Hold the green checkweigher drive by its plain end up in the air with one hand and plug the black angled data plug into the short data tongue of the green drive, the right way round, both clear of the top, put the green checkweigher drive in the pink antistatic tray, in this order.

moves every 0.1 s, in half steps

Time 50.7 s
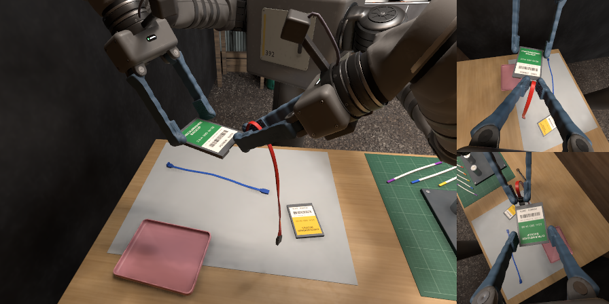C540 R483561342543587475449500414068e455531437 L504561334434565538550500586013e603571342

L493500505
L490500507502502504500
L490500507
L488500507
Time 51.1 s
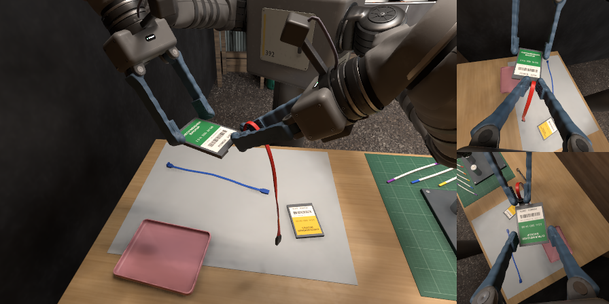C540 R483561342543587475449500414068e454531437 L503561335433563539551500586013e602573342

L488500507500500500500
hold
L492500506
hold
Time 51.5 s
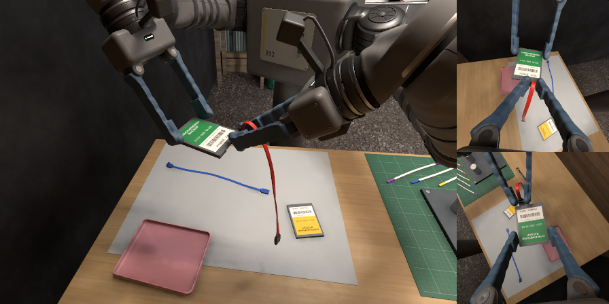C540 R482561342542587475449500414068e454531437 L502561335433564539551500586013e602573342

hold
hold
hold
hold
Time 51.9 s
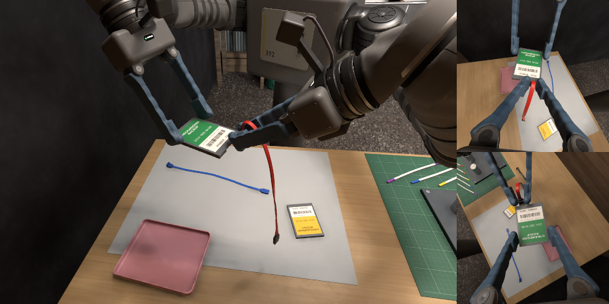C540 R482561342542587475449500414068e454531437 L502561335433564539551500586013e602573342

hold
hold
hold
hold
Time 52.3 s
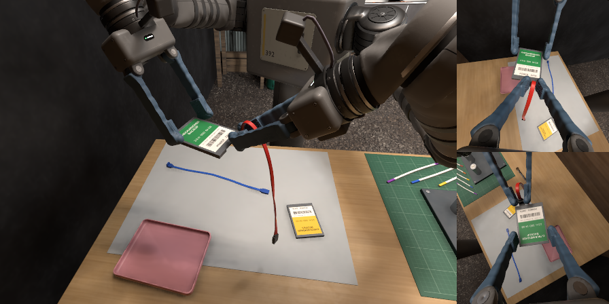C540 R482561342542587475449500414068e454531437 L502561335433564539551500586013e601573342

hold
hold
hold
hold
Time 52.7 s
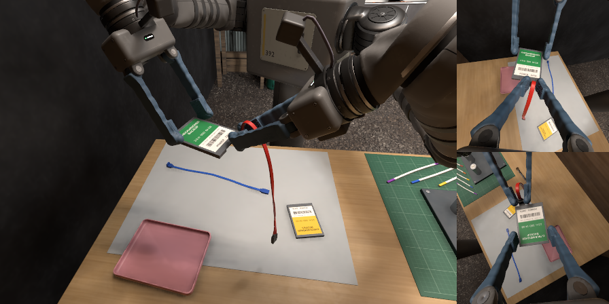C540 R482561342542587475449500414068e454531437 L502561335433564539551500586013e601573342

hold
hold
hold
hold
hold
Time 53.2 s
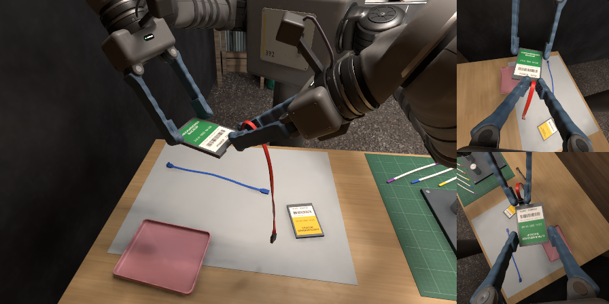C540 R482561342542587475449500414068e454531437 L502561335433564539551500586013e601573342

L493500505
L492500506500500500500
L492500506499500498500
hold
L494500507499502498500
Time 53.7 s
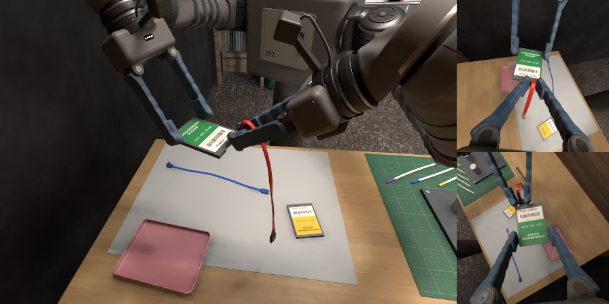C540 R482561342542587475449500414068e454531437 L502561335434565538550500586013e601572342

hold
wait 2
L493502505
hold
hold
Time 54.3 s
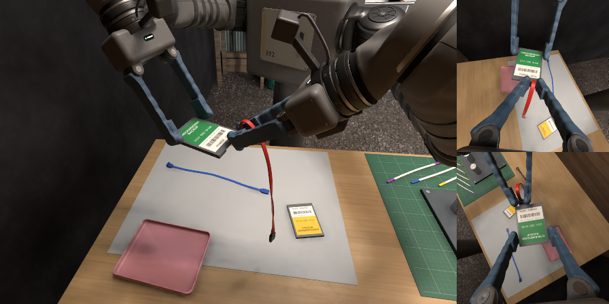C540 R482561342542587475449500414068e454531437 L502561335435565538551500586013e601572342

L497500503
L501500502
L504500500
L506502498
hold
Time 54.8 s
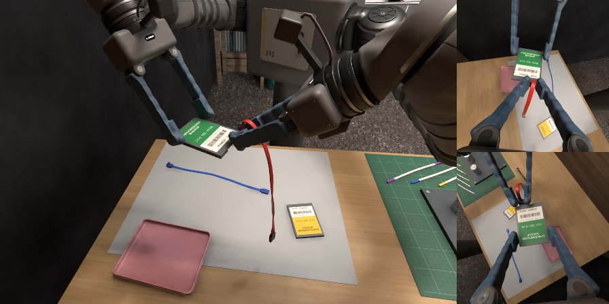C540 R483561342543587475449500414068e455531437 L503561335434565539551500586013e602572342

hold
hold
hold
hold
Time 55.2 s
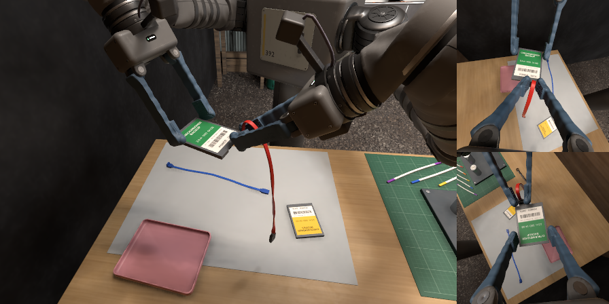C540 R483561342543587475449500414068e455531437 L503561335434565539551500586013e602572342

L498500501500500500510
hold
hold
hold
hold
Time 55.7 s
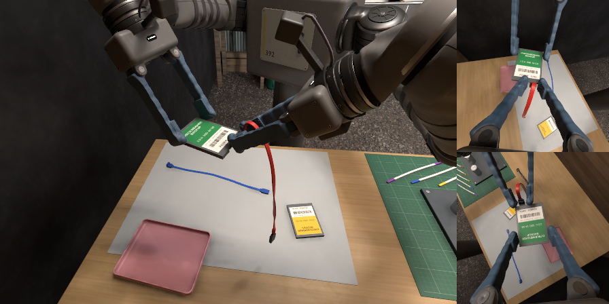C540 R483561342543587475449500414068e455531437 L503561335435565539551500586023e602572342

hold
hold
L502500499502500506500
L502500499506500513500
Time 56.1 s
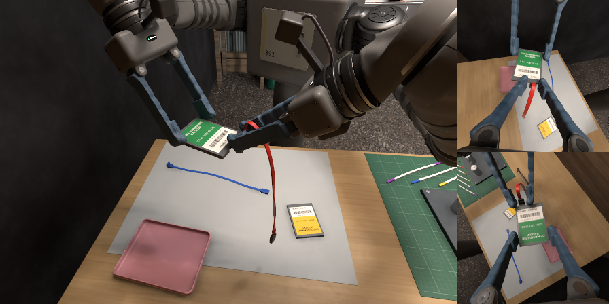C540 R483561342543587475449500414068e455531437 L503561335434564539551500586023e602572342

L504502498511500521500
L506502498518500532500e511570521
L506502498522500536500
L507502495524500542500
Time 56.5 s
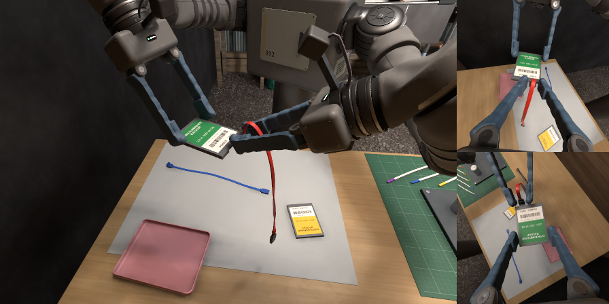C540 R483561342543587475449500414068e454531437 L503561335426550544551500586023e604581345

L507502495524498542500
L507502495525500544500
L507502495525500544500
L507502495525500544500
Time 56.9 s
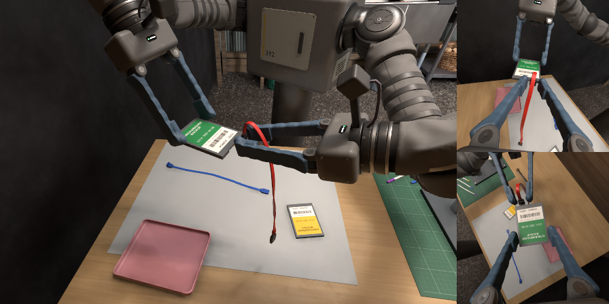C540 R483561342543587475449500414068e455532437 L504562334417524549551500586023e605595351

L507502495524500542500e479578548
L508500494523500538500e474570546
L507500495520500531500
L506500498514500522500
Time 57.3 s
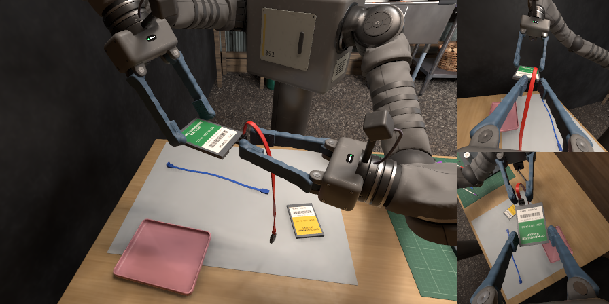C540 R483561341543587475449500414068e455531437 L506562333414499551551500586023e601607358

hold
hold
L500502500
L500502500500500500476
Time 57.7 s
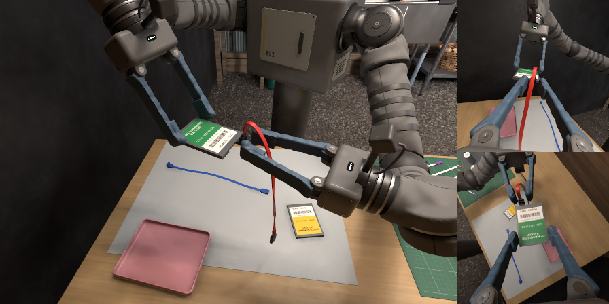C540 R483561342543587475449500414068e455531437 L506562333414493551551500586023e600610360

hold
L500500500
hold
hold
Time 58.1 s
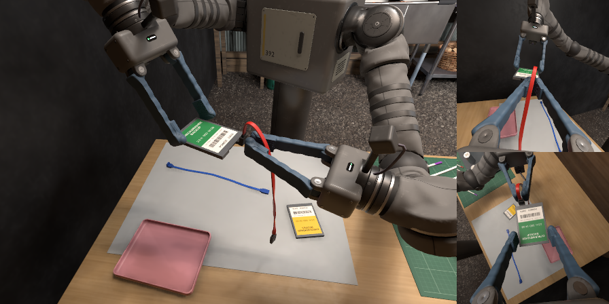C540 R483561342543587475449500414068e455531437 L506562333414493551551500586000e600610360

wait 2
L498500501
L496500502
L492500506
L488500507
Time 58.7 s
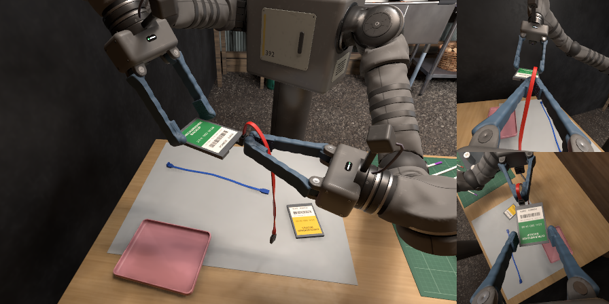C540 R483561342543587475449500414068e455531437 L505562333414493551551500586000e600610360

L486500508
L486500508
L484498509
L482498510
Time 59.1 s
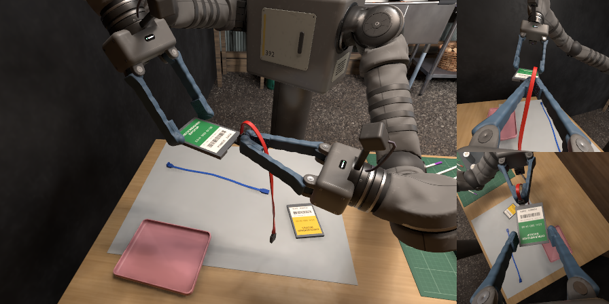C540 R482561342542587475449500414068e455531437 L504562334414493550550499586000e599610361

L480500513
L480500513
L480500515
hold
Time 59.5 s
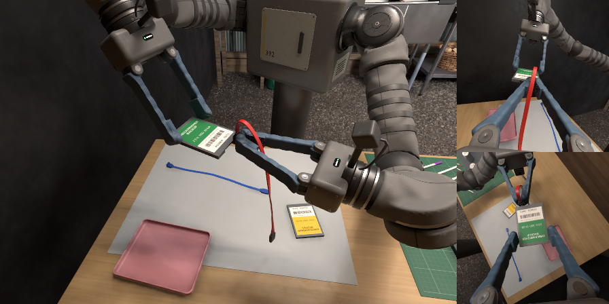C540 R482561342542587475449500414069e454531437 L502562335414493550550499586000e598610361

hold
hold
hold
hold
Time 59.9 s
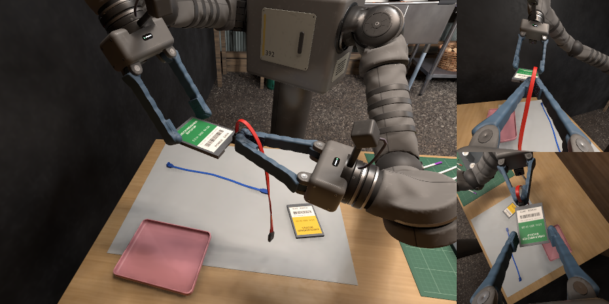C540 R482561342542587475449500414068e454531437 L502562335414493550550500586000e598610361

hold
R510502498 L490500507
R507502501e494514501 L493500505
R502502504 L499500503
R494502507 L506500498501500502540
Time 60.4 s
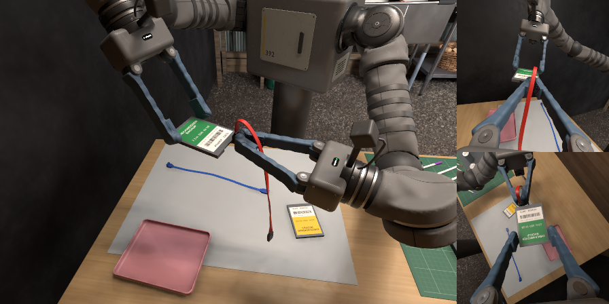C540 R481561342542587475449500414068e454532437 L502562335414493550551500586000e598610361

R489500509 L511500495501500502540
R481500510499500498500 L518502490500500500540
R475500513499502498500 L535502481500500500540
R470504515500504500500 L552504469500500500540
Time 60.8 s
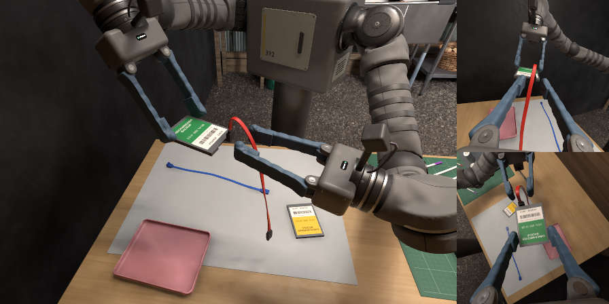C540 R478561344543587474448500414068e451533439 L505562333414493550551500586040e600610361

R466516512500512500500 L571506459498500496540
R466530506500522500500 L582508454497500493540e555466481
R471546497499534498500 L579510455490502482540e558452473
R474556489499542498500 L569510462485502476539
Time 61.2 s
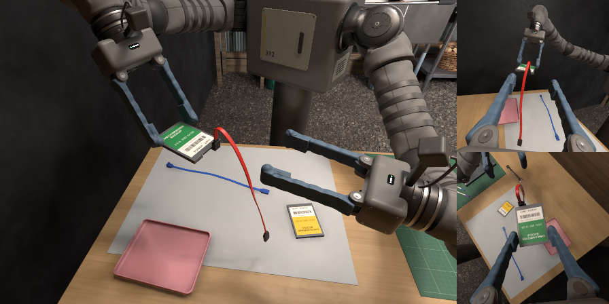C540 R473566345539587469437500422068e445537443 L518564326414499551551499586080e608605358

R478562485497548499500 L558510467481500467500
R480564483497550499500 L551510472480500463500
R479564481497550499500 L547508473479500461500
R479568481497550499500 L545508474478500464500
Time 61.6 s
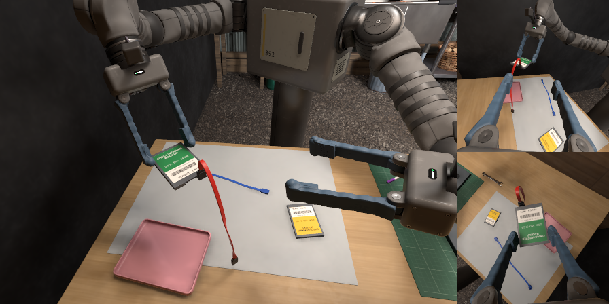C540 R470575343530586459420500440068e439547447 L525565321415519550551499586090e617593352

R480572483497550499500 L537508480483500470500
R480580483498550501500e491562510 L529506486487500480500
R478590483498550501500 L516504491493500488500
R478604483499550498500
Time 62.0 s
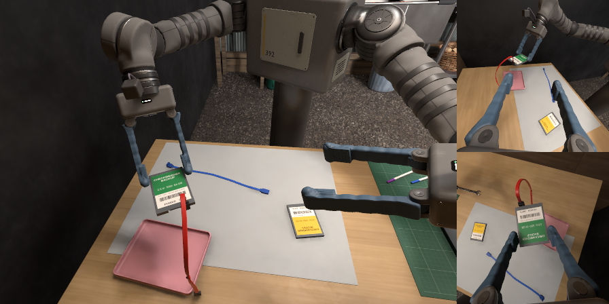C540 R466590339516586451405499468068e438556450 L531566318419535548551500586090e622584349

R478612483499550498500
R478618483497550499500
R480618483498550501500
R480620484498550501500
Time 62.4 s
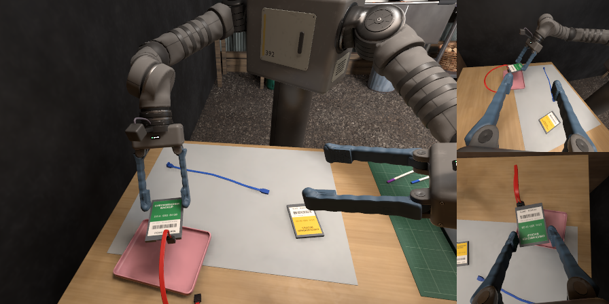C540 R462610337502585448400500496068e439568450 L531566318419535548551500586090e622584349

R480616484498550501500e520542491
R479610487498548501500e518524490
R483588490498538501500e514504487
R488562492498526501500e511496489
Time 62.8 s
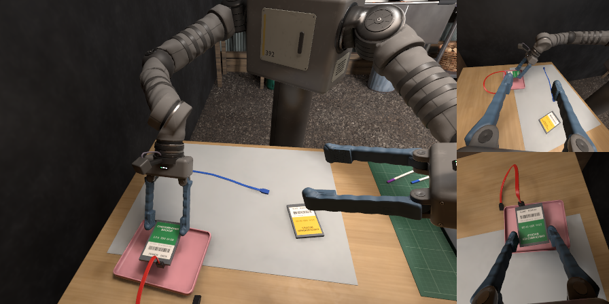C540 R459627335488585448402500521068e442573448 L531566318419535548551500586090e622584349

R492534497498516501500e506494493
hold
hold
hold
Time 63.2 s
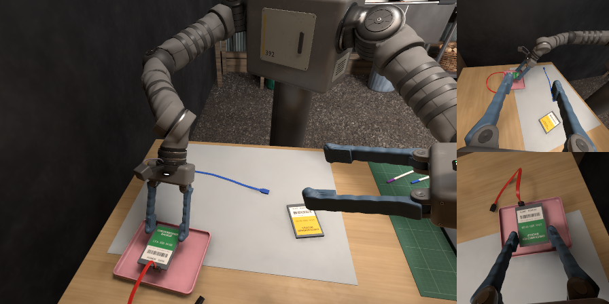C540 R458630334485585449404500526068e443573448 L531566318419535548551500586090e622584349

R500500500
hold
hold
hold
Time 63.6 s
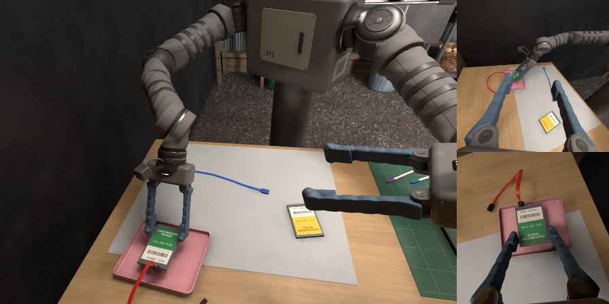C540 R458630334486585449404500526068e443573448 L531566318419535548551500586090e622584349

hold
hold
hold
hold
